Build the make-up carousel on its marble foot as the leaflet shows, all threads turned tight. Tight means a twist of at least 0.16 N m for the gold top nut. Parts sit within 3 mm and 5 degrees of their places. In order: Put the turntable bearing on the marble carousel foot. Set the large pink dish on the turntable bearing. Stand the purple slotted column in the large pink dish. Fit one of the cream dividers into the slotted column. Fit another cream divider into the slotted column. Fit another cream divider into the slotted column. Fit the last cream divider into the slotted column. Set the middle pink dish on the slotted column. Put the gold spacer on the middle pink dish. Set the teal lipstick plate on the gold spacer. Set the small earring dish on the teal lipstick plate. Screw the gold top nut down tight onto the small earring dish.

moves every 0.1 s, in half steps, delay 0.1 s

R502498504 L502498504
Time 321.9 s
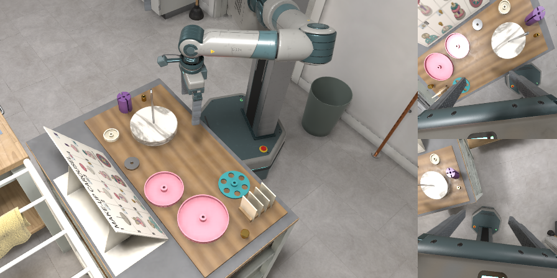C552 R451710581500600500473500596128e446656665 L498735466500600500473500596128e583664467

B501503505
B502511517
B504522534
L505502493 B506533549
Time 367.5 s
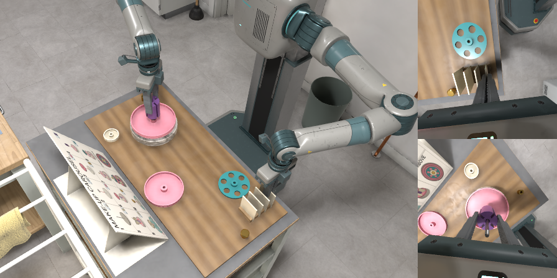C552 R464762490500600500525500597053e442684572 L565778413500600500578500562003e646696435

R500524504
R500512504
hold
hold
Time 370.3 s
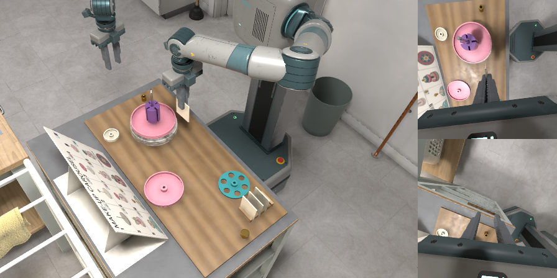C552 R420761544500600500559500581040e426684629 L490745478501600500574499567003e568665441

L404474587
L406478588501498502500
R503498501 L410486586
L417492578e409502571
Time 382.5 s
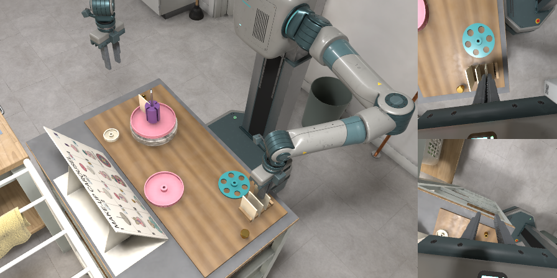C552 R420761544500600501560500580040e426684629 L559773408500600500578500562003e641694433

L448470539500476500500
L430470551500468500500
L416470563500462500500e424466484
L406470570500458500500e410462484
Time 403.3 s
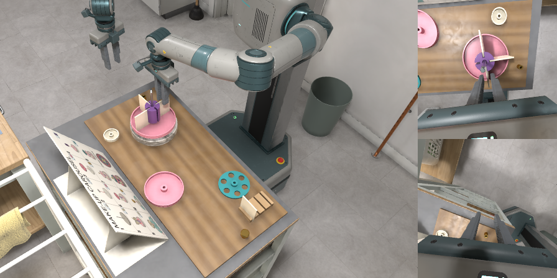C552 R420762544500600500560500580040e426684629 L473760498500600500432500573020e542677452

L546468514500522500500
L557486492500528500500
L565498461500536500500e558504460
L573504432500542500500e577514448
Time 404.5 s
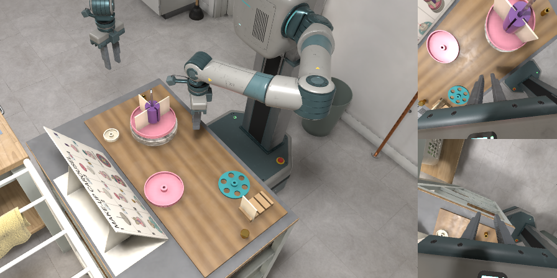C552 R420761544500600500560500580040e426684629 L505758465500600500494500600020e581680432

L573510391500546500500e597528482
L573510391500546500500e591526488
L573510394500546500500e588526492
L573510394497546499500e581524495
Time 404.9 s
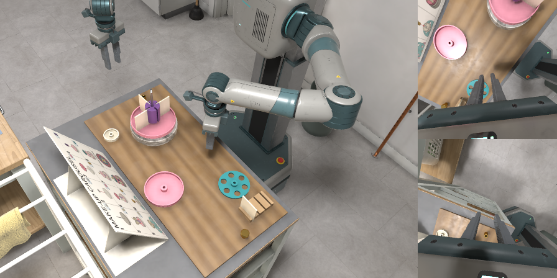C552 R420761544500600501560500580040e426684629 L518761446500600501521499598020e599685429

L573512394497546499500e576524498
L574512393497546499500e571524501
L574512393497546499500e563520503
L573510395497546499500
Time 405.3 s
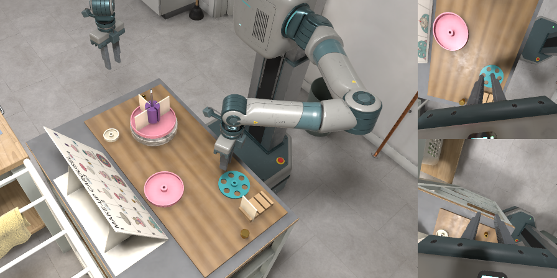C552 R420761544500600501560500580040e426684629 L530763427500600500547500588020e614689428

L572508396498544501500
L569508400498542501500
L560508412498538501500
L550506428497532499500
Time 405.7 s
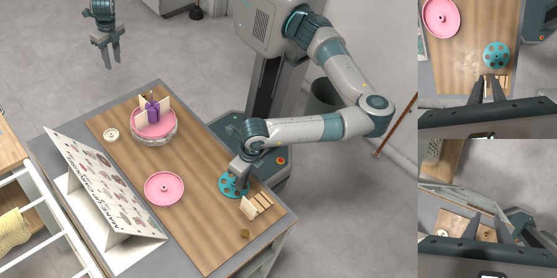C552 R420761544500600501560500580040e426684629 L542765409499600501569500573020e625693429

L535504450497524499500
L524500469499514498500
L512498484499508498500
hold
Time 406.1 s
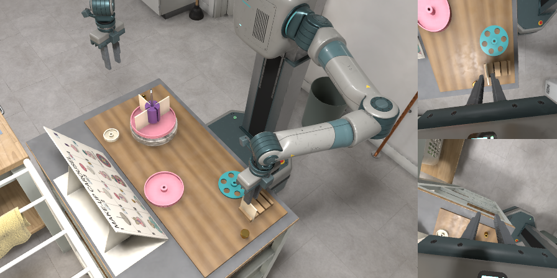C552 R420761544500600501560500580040e426684629 L548766400500600501578500563020e628695430

hold
L500498504498500501500
hold
hold
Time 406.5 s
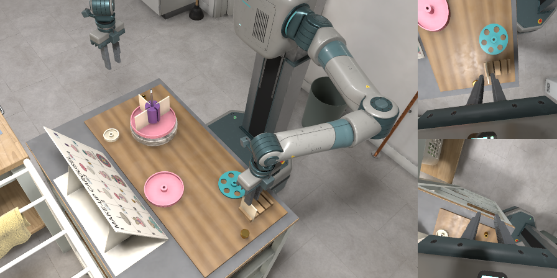C552 R420761544500600501560500580040e426684629 L549766399500600500578500562020e628695430

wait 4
L499496503
L497496504
hold
L498496505
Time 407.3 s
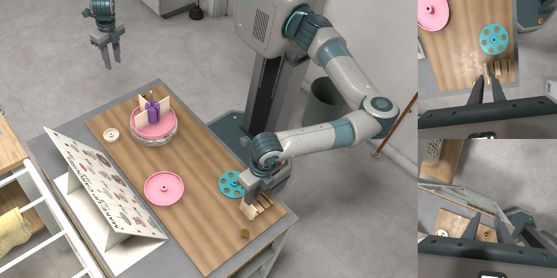C552 R420761544500600501560500580040e426684629 L548766399500600500578500562020e629695430

hold
hold
hold
L501512502
L501526502e492504498
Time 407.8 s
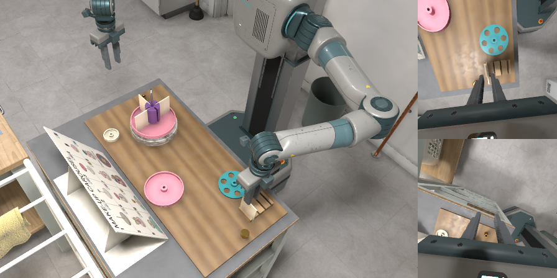C552 R420761544500600501560500580040e426684629 L548766400500600500578500562020e628695430

L504546503e492508498
L501556502
L502552504
L501536502
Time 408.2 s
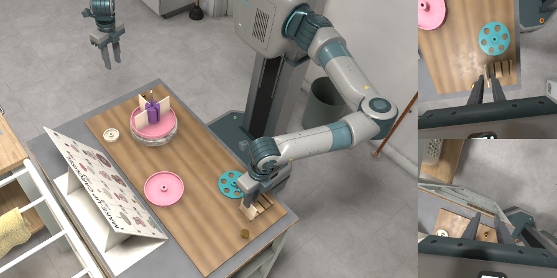C552 R420762544500600501560500580040e426684629 L548773400500600500578500562020e628696429

L502520504
L502510504
hold
hold
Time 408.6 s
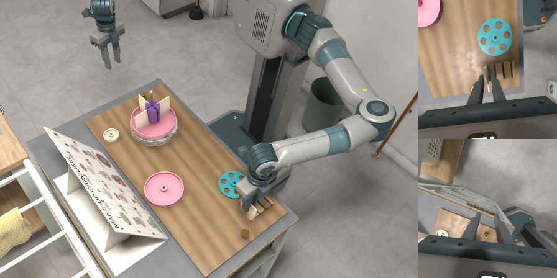C552 R420761544500600501560500580040e426684629 L548778400500600500578500562020e628698429

hold
L499498503500500500480
hold
hold
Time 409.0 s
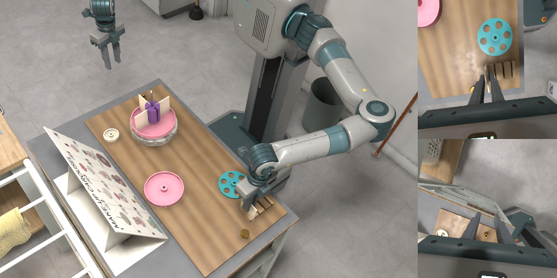C552 R420761544500600501560500580040e426684629 L548778400500600500578500562003e628698429

L501496502
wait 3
L502486504
L500472504
L498462505
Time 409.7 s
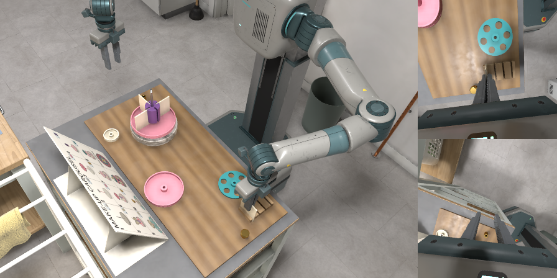C552 R420761544500600501560500580040e426684629 L548778400500600500578500562003e628698429

L494458510
L482458526
L465460546500498500500
L447462571e463478495
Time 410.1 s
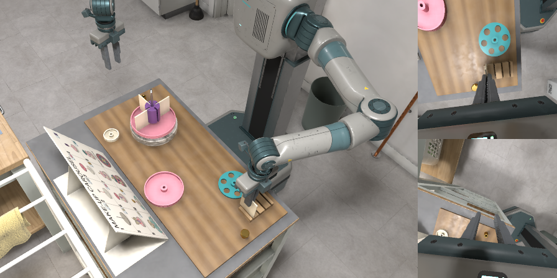C552 R420761544500600501560500580040e426684629 L547772401500600500578500562003e628696429

L432460590e449474493
L425460601502498499500e437474493
L422460605502496499500e431474494
L420462606e420474495
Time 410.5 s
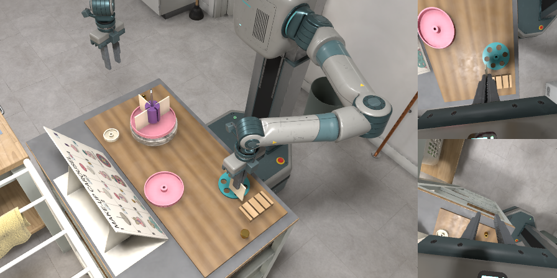C552 R420761544500600501560500580040e426684629 L537765414500600499578500563003e621692428

L419462604500496500500e415470498
L419462604e414470500
L421464603e412470504
L422464605501498502500e403472509
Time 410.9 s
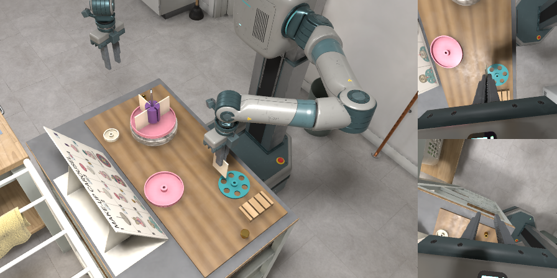C552 R420761544500600501560500580040e426684629 L523759432500600499576500565003e608687428

L422462605e398472513
L422462605502496499500e398468518
L421462603e394470522
L421464603500496500500e397466528
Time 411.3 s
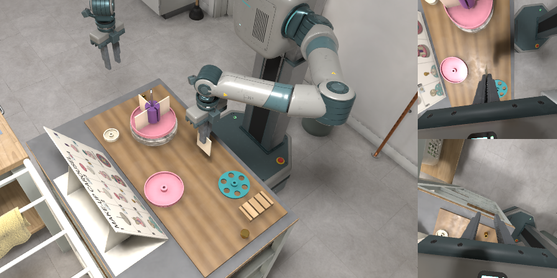C552 R420761544500600501560500580040e426684629 L509753449500600499575500566003e592682430

L421464603
L421462603501498502500
L423462602501498502500
L427464598501496502500e403472547
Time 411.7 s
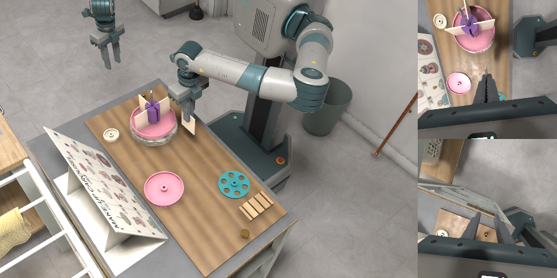C552 R420761544500600501560500580040e426684629 L495747467501600499574500567003e574676435

L435470587e412476547
L450476567e433478540
L468484546e453492527
L485490524e475500513
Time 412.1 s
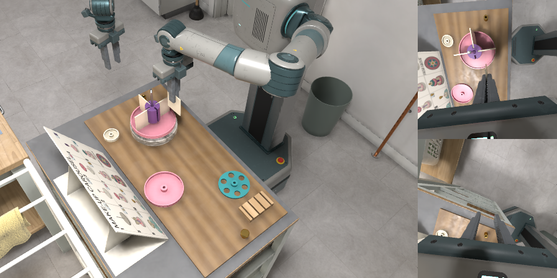C552 R420762544500600501560500580040e426684629 L483742482500600499573500569003e558671443

Le489502506
hold
hold
hold
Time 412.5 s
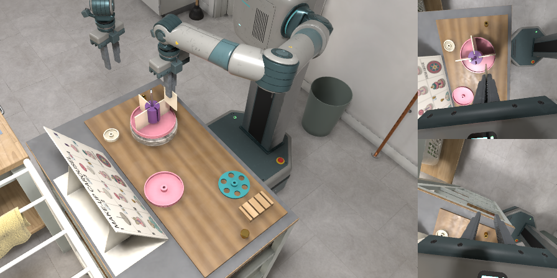C552 R420762544500600501560500580040e426684629 L481741485500600500573500569003e556670445

hold
hold
L504498498
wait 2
L504500500
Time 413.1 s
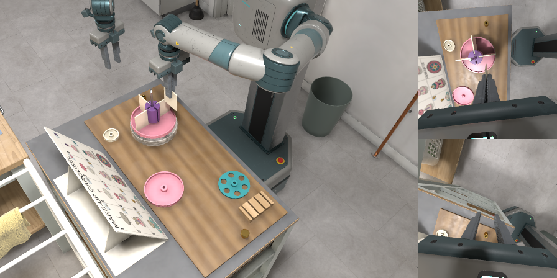C552 R420761544500600500560500580040e426684629 L481741485500600500573500569003e556670445

hold
hold
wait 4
L494498497
L486498491
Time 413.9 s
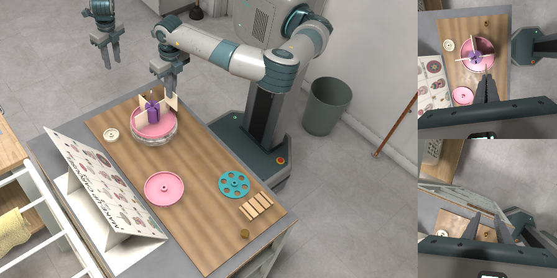C552 R420761544500600500560500580040e426684629 L481741485500600500573500569003e556670445

L470500482
L459504479
L459506479
L469508485
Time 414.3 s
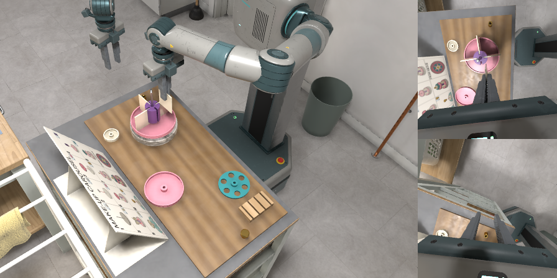C552 R420761544500600500560500580040e426684629 L475741482500600500573500569003e553672446

L484512491
L495518496
L502522499
L503526501
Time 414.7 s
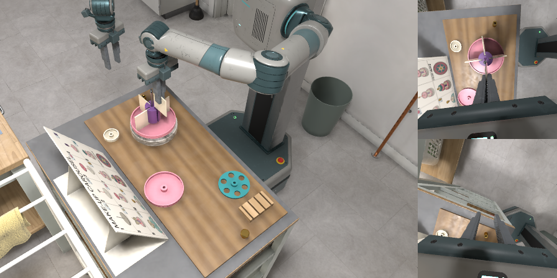C552 R420761544500600500560500580040e426684629 L472744480500600500573500569003e551674447

L503534501e494520497
L503546501e492522498
L501566502e489532497
L499580503
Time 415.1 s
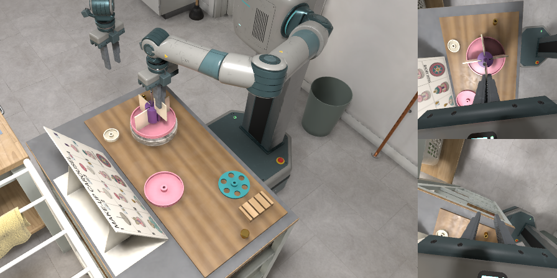C552 R420761544500600500560500580040e426684629 L472751480500600500573500569003e550676446

L499580503
L499564503
L503546501
L503528501
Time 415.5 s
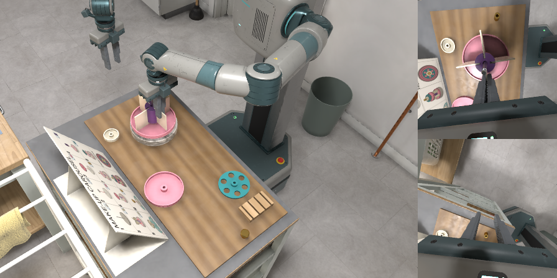C552 R420762544500600501560500580040e426684629 L471764481500600500573500569003e548683445

L503514501
hold
hold
hold
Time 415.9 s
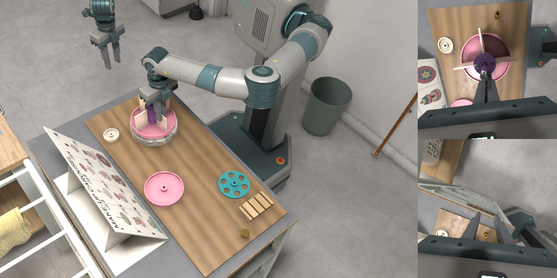C552 R420761544500600500560500580040e426684629 L472767481500600500573500569003e548686445

L503498501500498500517
hold
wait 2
L503496501
L503488501
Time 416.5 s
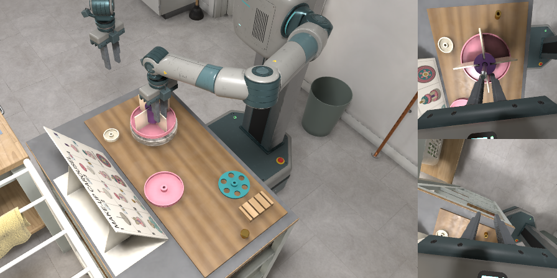C552 R420761544500600500560500580040e426684629 L472767481500600500572500569020e548686445

L504478498
L510456493500498500500
L518440483500494500500e520466496
L539434463500486500500
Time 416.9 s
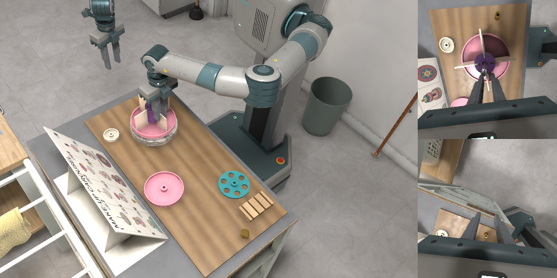C552 R420762544500600500560500580040e426684629 L472764480500600500572500569020e549684445

L558446440500478500500
L563476410500468500500
L554506392502462499525
L532536381502458499500e548530470
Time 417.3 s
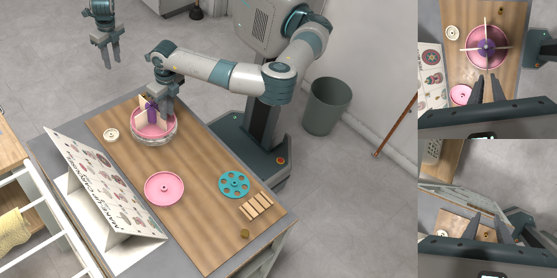C552 R420761545500600500560500580040e426684629 L479754471500600499563501577020e559679441

L510556379500458500500e525538480
L495566380500460500500e507544487
L487572382498462501500e492550493
L483572382498462501500e483552498
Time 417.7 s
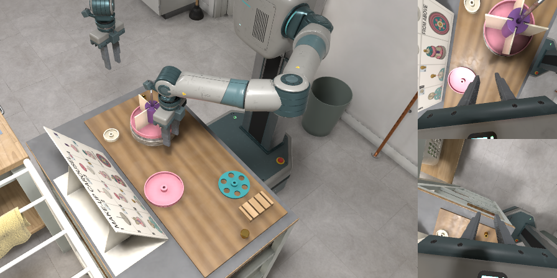C552 R420761544500600501560500580040e426684629 L483763451500600501543499590045e566685436

L483572387498462501500e474552502
L484566398498466501500e472548506
L485556413498472501500
L490540438496480502500
